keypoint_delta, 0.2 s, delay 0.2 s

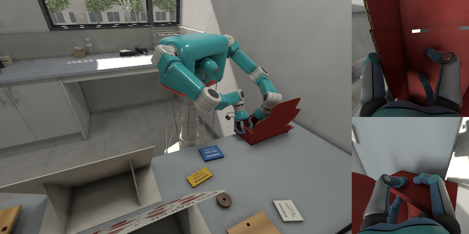R 395 586 697, 22 79 -57, 48 41 77, 12, tips 0 -15 119, 17 0 120, 0 10 117, -11 0 118. L 505 609 808, -5 97 24, 91 15 -39, 80, tips 0 48 123, 47 0 123, 0 -46 123, -36 0 122. Base. Camera 630, 0 57 82, 100 0 0

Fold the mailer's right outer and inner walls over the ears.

R498520508502441451517463456t500496502i497500500m500508504r498499500 L500513502487500510496494506t500496501i499500500m500500500r498500501 B500500500
